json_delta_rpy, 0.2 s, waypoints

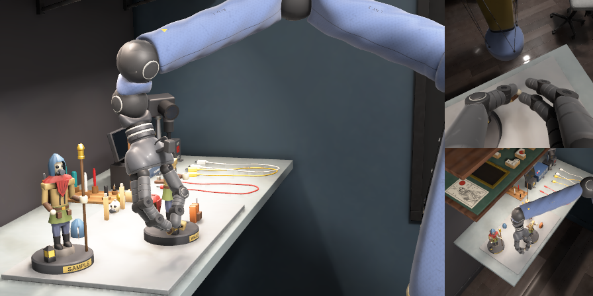R 696 93 101, -41 6 -91, 21 98 -3, 7, tips 0 -13 177, 15 22 178, -15 10 174. Base. Camera -194 1239 548, 54 -82 -20, -84 -55 -2

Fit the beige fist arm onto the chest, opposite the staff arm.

{"arm": {"position": {"x": 7.1, "y": -11.8, "z": 20.4}, "rotation": {"roll": -9.7, "pitch": -10.5, "yaw": 12.5}, "grip": 0.00, "thumb": {"thumb_x": 0.0, "thumb_y": 10.8, "thumb_z": -4.6}, "index": {"index_x": 0.0, "index_y": -0.1, "index_z": 0.0}, "middle": {"middle_x": 0.0, "middle_y": -10.5, "middle_z": -4.5}}, "base": {"forward": 0.0, "left": -0.1, "turn_left": 0.0}}
